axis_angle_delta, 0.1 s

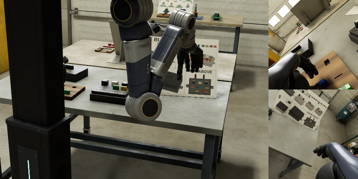R 334 -308 263, 0 0 -100, 100 0 0, 96, tips 15 -12 123, 21 106 124, 4 106 125, -13 107 122, -28 104 102. L 491 371 65, 19 4 -98, -97 -17 -19, 19, tips 15 -30 124, 23 -64 126, 6 -64 125, -10 -40 66, -21 -39 60. Base. Camera -966 -728 680, 85 41 -34, 44 -90 3

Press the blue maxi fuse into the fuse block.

right rotation: 0.67 0.74 -0.04 0.1
left position: 0.0 -0.1 0.0; gripper: 1.9; thumb: -0.1 0.0 0.0; index: 0.0 0.0 0.0; middle: 0.0 0.0 0.0; ring: 0.0 0.0 0.0; little: -0.1 0.0 -0.1
